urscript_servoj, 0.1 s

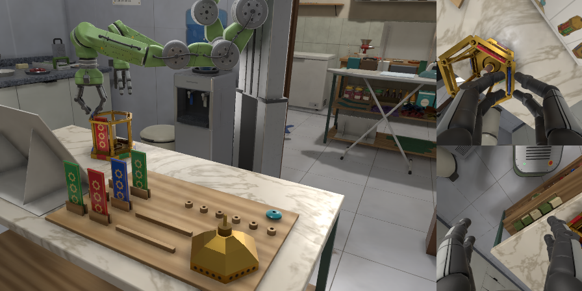R joints 13 -26 88 56 109 161 5, 452 -285 1000, 0 0 -100, 0 100 0, 126, tips 18 -74 147, 18 74 147, -18 74 147, -18 -74 147. L joints -17 30 47 30 129 135 -46, 617 32 994, 0 0 -100, 97 -23 0, 14, tips 18 15 146, 18 -15 146, -18 -15 146, -18 15 146. Torso joints 758. Base. Camera 716 1288 1315, -41 -84 -35, -90 43 3
servoj([0.2318, -0.4547, 1.5311, 0.9717, 1.8948, 2.8095, 0.0920]) # right
rq_move(0) # right
set_thumb([0.018, -0.074, 0.147]) # right
set_index([0.018, 0.074, 0.147]) # right
set_middle([-0.018, 0.074, 0.147]) # right
set_ring([-0.018, -0.074, 0.147]) # right
servoj([-0.3025, 0.5172, 0.8214, 0.5234, 2.2540, 2.3593, -0.8089]) # left
rq_move(227) # left
set_thumb([0.018, 0.015, 0.146]) # left
set_index([0.018, -0.015, 0.146]) # left
set_middle([-0.018, -0.015, 0.146]) # left
set_ring([-0.018, 0.015, 0.146]) # left
set_torso([0.758])
set_base([0.000, 0.000, 0.0000])

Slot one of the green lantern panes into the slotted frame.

servoj([0.2306, -0.4569, 1.5328, 0.9726, 1.8937, 2.8101, 0.0924]) # right
servoj([-0.2610, 0.4659, 0.9330, 0.5083, 2.1899, 2.4491, -0.8628]) # left
rq_move(219) # left
set_thumb([0.018, 0.017, 0.146]) # left
set_index([0.018, -0.017, 0.146]) # left
set_middle([-0.018, -0.017, 0.146]) # left
set_ring([-0.018, 0.016, 0.146]) # left
set_base([0.000, 0.000, -0.0001])
